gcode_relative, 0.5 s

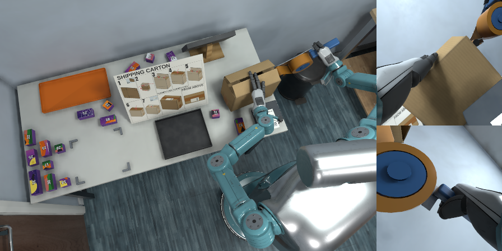R 504 -584 984, 86 -32 -40, 50 34 80, 0, tips 15 63 103, 21 39 73, 5 36 68. L 487 -189 933, 46 -23 -86, -77 37 -51, 34, tips 55 -104 74, 27 -148 91, 4 -159 95. Base. Camera 218 387 2226, 24 -17 -96, -59 -81 -1

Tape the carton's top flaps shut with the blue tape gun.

T1 G91 G1 X0.5 Y6.3 Z-1.8 A-0.2 B1.1 C0.8 S0.0
T2 G91 G1 X0.4 Y-0.3 Z-14.1 A0.0 B0.0 C0.0 S17.0
T2 M100 (index) 0.7 2.3 3.1
T2 M100 (middle) -0.3 1.8 2.3
